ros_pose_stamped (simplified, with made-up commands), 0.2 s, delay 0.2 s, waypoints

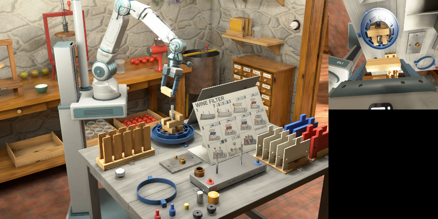R 390 -269 273, -25 -12 -96, 44 -90 0, 93. Base. Camera 245 -2062 882, 6 93 -37, 100 -8 -2
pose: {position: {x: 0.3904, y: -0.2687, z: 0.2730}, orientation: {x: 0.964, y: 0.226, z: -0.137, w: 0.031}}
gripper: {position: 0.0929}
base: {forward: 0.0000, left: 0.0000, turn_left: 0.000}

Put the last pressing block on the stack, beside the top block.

pose: {position: {x: 0.3906, y: -0.2714, z: 0.2725}, orientation: {x: 0.963, y: 0.230, z: -0.138, w: 0.033}}
gripper: {position: 0.0831}
base: {forward: -0.0174, left: -0.0002, turn_left: 0.030}
